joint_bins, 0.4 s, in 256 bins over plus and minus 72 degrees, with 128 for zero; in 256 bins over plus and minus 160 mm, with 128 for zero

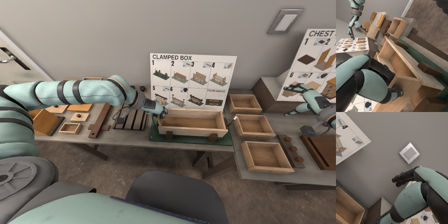R joints 1 68 9 127 50 -47 50, 493 -361 218, 57 8 -82, 81 11 58, 81, tips 13 -10 103, 18 89 104, 3 90 105. L joints 59 75 -55 137 90 -52 4, 372 114 157, 25 -6 -97, -11 99 -9, 4, tips 13 -30 104, 18 -47 105, 3 -47 105. Torso joints 254. Base. Head 12 48. Camera 127 16 550, 56 14 -81, 21 -98 -2

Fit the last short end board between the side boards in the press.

128 128 128 128 128 128 128 255 128 128 128 128 128 128 128 128 128 132 124 124 127 127 120 134 0 128 128 128 128 128 128 128 128 128 128 128 128 128 128 128
